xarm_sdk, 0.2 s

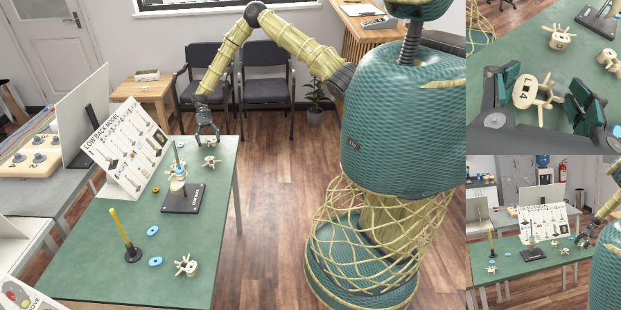R 586 -541 28, 13 78 -61, 99 -16 0, 82. Base. Camera 885 669 860, -26 -76 -60, -92 38 -8
arm.set_servo_cartesian([585.9, -540.9, 27.6, -179.8, -52.2, 80.6])
arm.set_gripper_position(620)
base.move(0.0, 0.0, 0.0)

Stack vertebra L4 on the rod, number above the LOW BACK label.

arm.set_servo_cartesian([586.2, -541.7, 54.4, -179.8, -52.3, 80.6])
arm.set_gripper_position(523)
